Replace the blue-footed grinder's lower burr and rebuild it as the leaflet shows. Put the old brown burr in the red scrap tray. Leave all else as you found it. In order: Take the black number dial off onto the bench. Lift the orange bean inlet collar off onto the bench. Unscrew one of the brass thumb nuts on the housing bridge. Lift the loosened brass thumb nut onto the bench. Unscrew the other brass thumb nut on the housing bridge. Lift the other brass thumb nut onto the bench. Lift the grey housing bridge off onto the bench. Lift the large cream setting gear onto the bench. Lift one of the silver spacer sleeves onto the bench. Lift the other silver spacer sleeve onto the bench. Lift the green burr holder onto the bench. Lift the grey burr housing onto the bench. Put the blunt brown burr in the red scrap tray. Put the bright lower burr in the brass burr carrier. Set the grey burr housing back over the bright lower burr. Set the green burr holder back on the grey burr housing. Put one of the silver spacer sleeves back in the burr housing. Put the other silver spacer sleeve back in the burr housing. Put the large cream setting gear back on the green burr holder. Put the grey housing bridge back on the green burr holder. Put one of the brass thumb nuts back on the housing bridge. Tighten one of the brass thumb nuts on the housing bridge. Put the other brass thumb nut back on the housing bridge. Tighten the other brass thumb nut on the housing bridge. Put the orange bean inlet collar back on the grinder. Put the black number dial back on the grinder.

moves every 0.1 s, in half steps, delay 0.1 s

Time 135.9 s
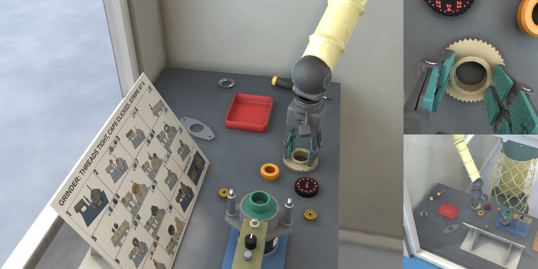C539 R552683454500600500414500552049e618543513

hold
R500512500
hold
hold
R500512500500500500513
hold
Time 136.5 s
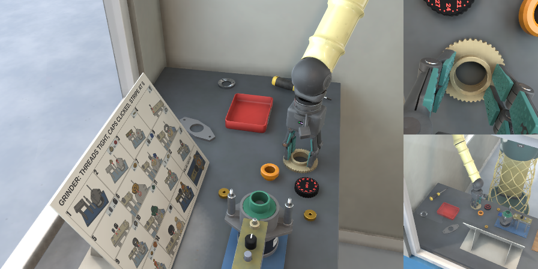C539 R552683454500600500414500552050e617543513

hold
hold
R500490498
R500474498
R499464496500502500500
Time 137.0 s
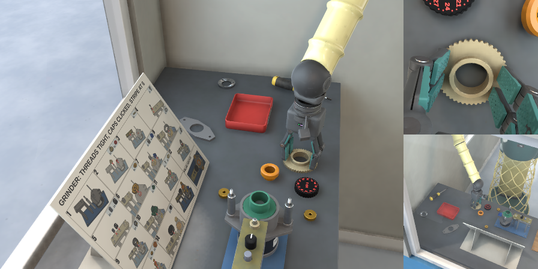C539 R552683454500600500414500552062e618542513

R499466492e510484504
R494468477500506500468e501486494
R487464455500510500500e490480476
R480454436500512500500e480472460
R478444423500516500500e478468452
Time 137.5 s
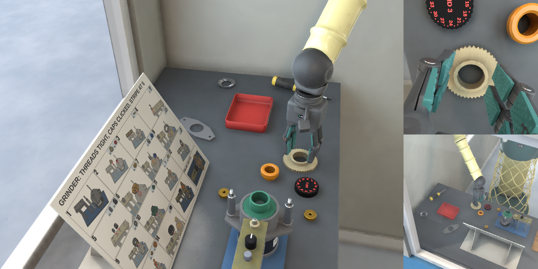C539 R550673448500600500418500557030e617536508

R477440419500518500500e476466445
R477440419500518500500e478468446
R475438419500518500500e480468446
R475440417500518500500e481470444
R475442417500518500500e479472440
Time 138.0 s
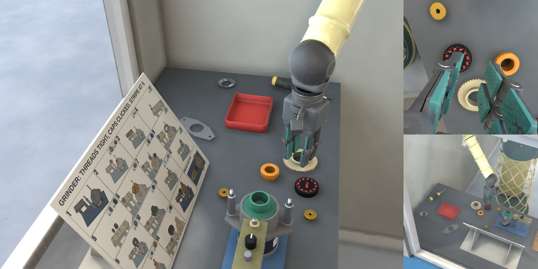C539 R543657426499600500428500570030e611527494

R475444415500516500500e480474438
R474450413500516500500e478478434
R472460408500518500500e475484429
R472474408500518500500e472492426
R474488411500516500500e470502426
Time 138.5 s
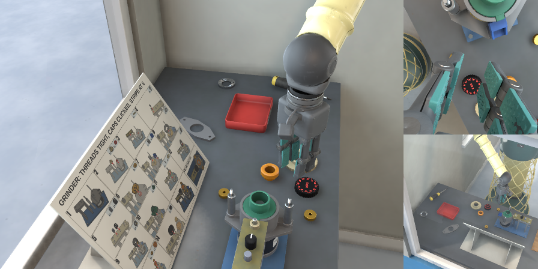C539 R536644402500600500441499580030e604522475

R476498423498514500500
R481504442498510500500
R489504466500506502500
R498502486
hold
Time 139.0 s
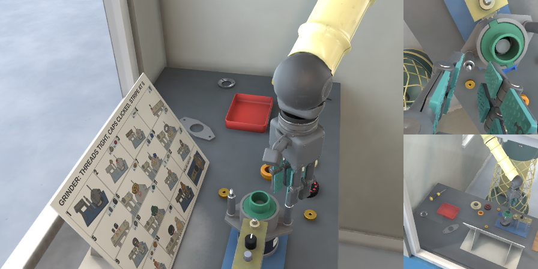C539 R531644387500600500449500586030e600523463

hold
hold
hold
R500514498
R500528500
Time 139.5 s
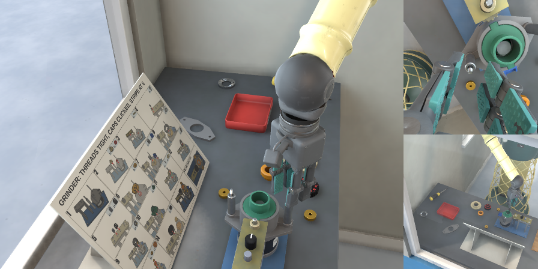C539 R531644387500600500449500586030e599523463

R500538500
R500538500e488524498
R500532498e490522500
R500524500e492514499
R500512500e496506497
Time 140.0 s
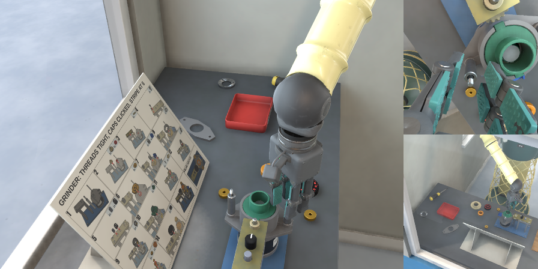C539 R531653387500600500449500586030e597529462

R500504498e498502500
Re500500500
R500500500498502500470
hold
R500500500500500500500
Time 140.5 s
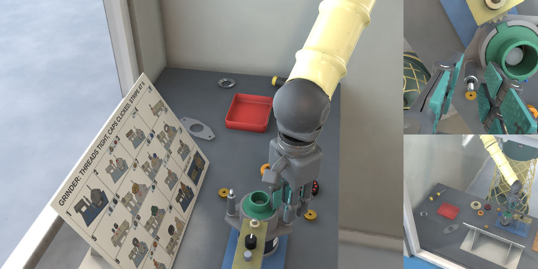C539 R531655387500600499449500586025e596529462

hold
hold
hold
R500494500
R500482500
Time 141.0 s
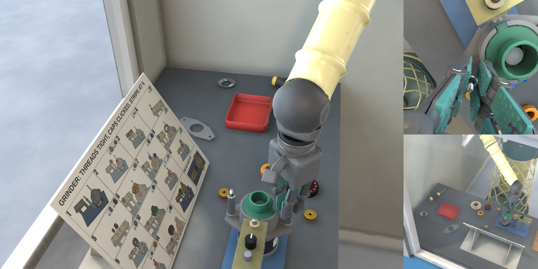C539 R531655387500600500449500586011e597529462

R500464498
R500442500
R500432500
R500428500e520470513
R501440504
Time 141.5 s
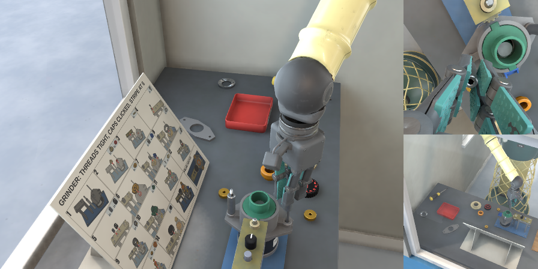C539 R531642387499600499449500586011e601521464

R500460510500502498500
R502484527500506498500
R500506551500508500500
R500528573500512500500e511508546
R501550583500514500500e506522552
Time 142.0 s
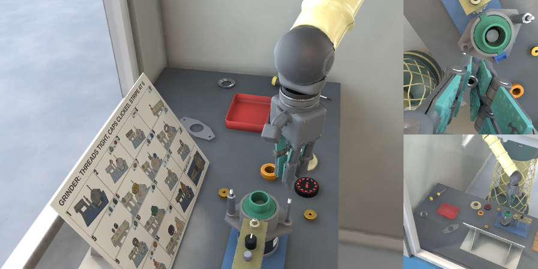C539 R531636395500600500453500588011e605519471

R501572581500516500500e501528543
R501584569500516500500e495532532
R502590559502516500500e488538522
R502594551502518500500e484542514
R501594543500516500500e481542505
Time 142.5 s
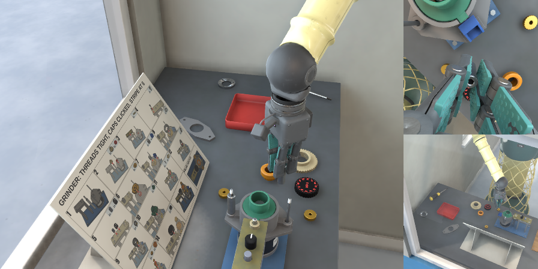C539 R532657414500600500467500594011e603529479

R499584532500514502500e482540501
R501566518500510502500
R503550509
R502532502502502500500
R500520500
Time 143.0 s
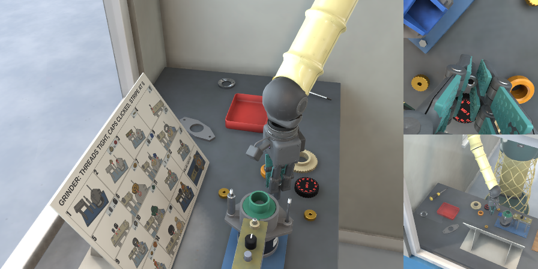C539 R532675421500600499476501597011e599537479

R500510498
R500508500
hold
hold
R500508500500500500519
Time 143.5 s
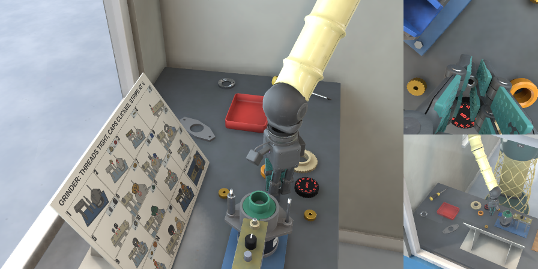C539 R532677421500600500477500597011e598538478

hold
hold
hold
R500486498
R500468498
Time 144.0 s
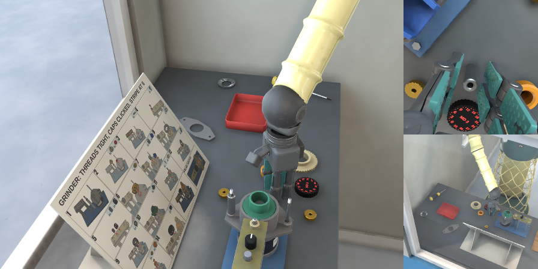C539 R532678421500600500477500597030e598538478

R498448500500502500500e518474515
R498430498500504500500e523466518
R493416491500506500500
R481408479500510500500
R465410466500512500500e507468481
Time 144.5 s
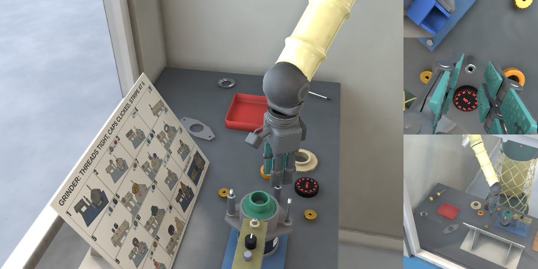C539 R530661419500600500480500598030e603527479

R451422451500512498500
R440440444500512498500
R432450434500512500500
R430468432500512500500
R434490432500512500500e464534433
